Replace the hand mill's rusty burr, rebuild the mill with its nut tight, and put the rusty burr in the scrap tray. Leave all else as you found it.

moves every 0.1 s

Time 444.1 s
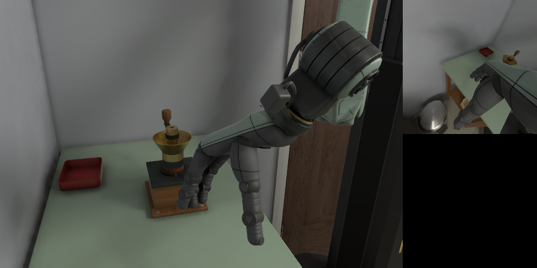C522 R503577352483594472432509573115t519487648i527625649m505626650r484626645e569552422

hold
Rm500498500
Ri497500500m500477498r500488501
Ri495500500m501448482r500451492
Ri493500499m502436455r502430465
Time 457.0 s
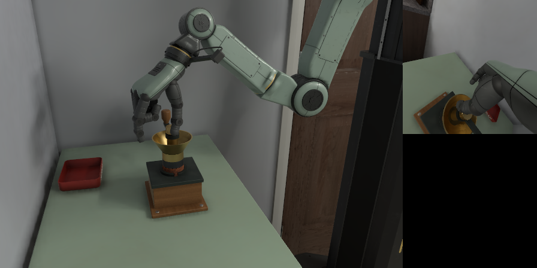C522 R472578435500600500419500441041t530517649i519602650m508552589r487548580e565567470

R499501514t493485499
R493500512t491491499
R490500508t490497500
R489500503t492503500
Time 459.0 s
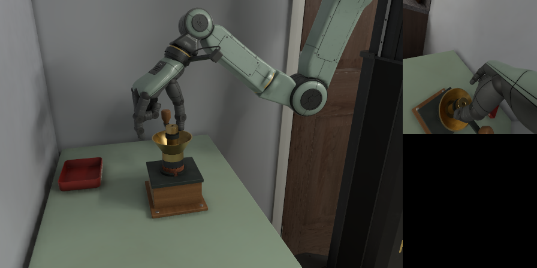C522 R471578440500600500419500442058t525501648i519602650m508552589r487548580e565566471

R488500499t491507500
R490500494t496509500
R492500490t500510500
R497500487t503509500
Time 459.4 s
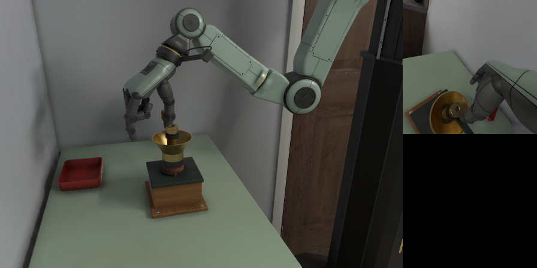C522 R466578438500600500419500441052t512506648i519602650m508552589r487548580e561565470

R502500487t506508501
R508500489t507504501
R512501492t510500502
R515501498t510494501
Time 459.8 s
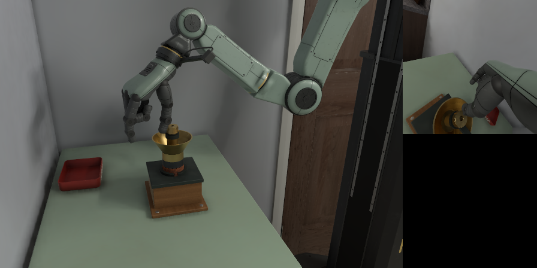C522 R467578434499600500419500441037t515522648i519602650m508552589r487548580e561565469

R516502503t509489501
R513503508t505484501
R510502513t499482500
R509501515t495487499
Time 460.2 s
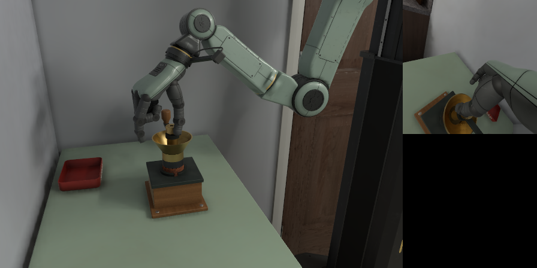C522 R473578435500600500419500442048t528510649i519602650m508552589r487548580e566567470

R509501515t492497499i500498497
R510501515t495504500i500495492
R511500514t497505500i500495492
R508499508t498504500i500496492
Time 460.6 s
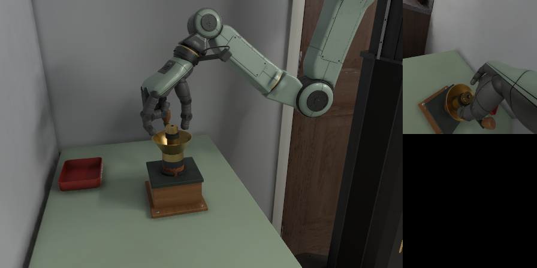C522 R477578442499600500419500442047t520509649i520596643m508552589r487548580e570568473

R503500503t499507500i500497501
Rt501523496i502485499m500500497r500500497
Rt500502496i501499496m500500501r499500500
Rt500499491m500500501r500500501
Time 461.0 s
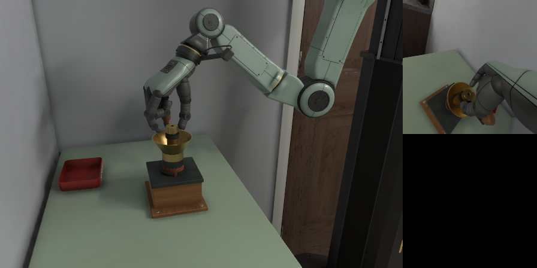C522 R478578443500600500419500442026t520524646i521586640m508552588r487548578e571568473

hold
R500500500500501500500t501501489i500502496
R500501501500507500500t502506488i501496494
R501503502500512500500t502509491i501492495
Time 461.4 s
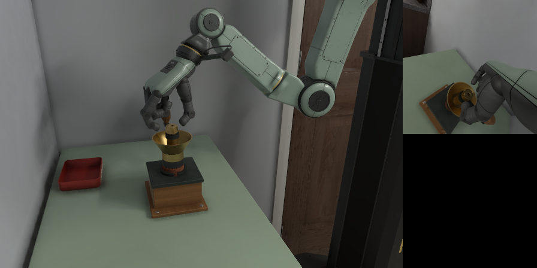C522 R478579443500600500416500445033t521520634i521591633m508553590r487548580e572568473

R502504502500515500500t501510495i501495497
R502504501500515500500t500502499
R502505502500515500500i500496500
R501505502500514500500t500498500i500495500
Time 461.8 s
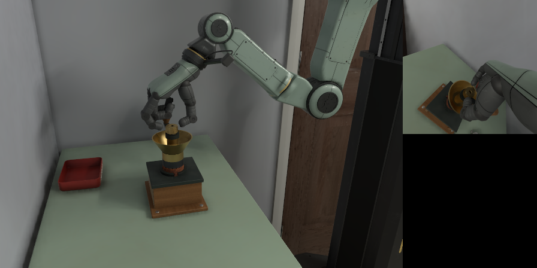C522 R478580444500600500406500466024t522526629i522586630m508553590r487548580e576569472

R500505501500509500500t501502500i501495500
R500505500t501505500i501495500
Rt500505500i500495500
Rt500504500i501495500
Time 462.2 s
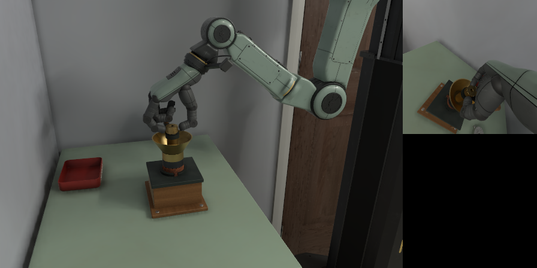C522 R478582444500600500404500473017t523530629i523579631m508552590r487548580e578569472

R500500500t500503500i501495500
Rt500503500i500500499
Rt500502499i500497499
Rt500506497i501492496m500500496r500500496
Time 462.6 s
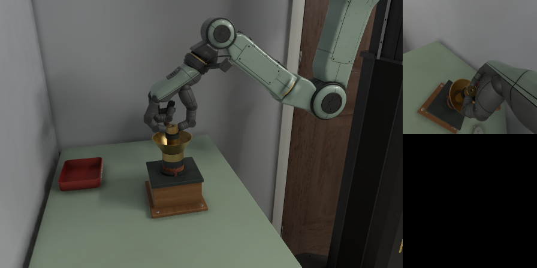C522 R478582444500600500404500473013t522533629i523577631m508553590r487548580e578569472

Rt501509496i502488495
Rm500500496
Rt501510497i502488496m500500496r500500497
Rm500500496r500500497
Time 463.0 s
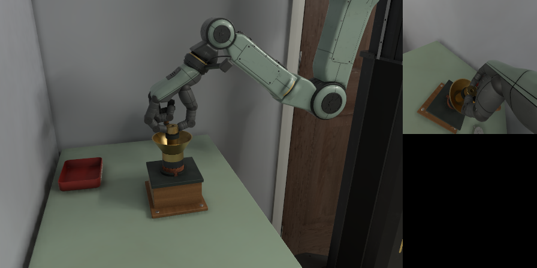C522 R478582444500600500404500473011t522534628i524575630m508553585r487548576e578569472

R500499500500498500500m500500496r500500497
R500500500500489500500t501510496m500500496r500500497
R500500500500479500500m500500496r500501497
R500500499500470500500
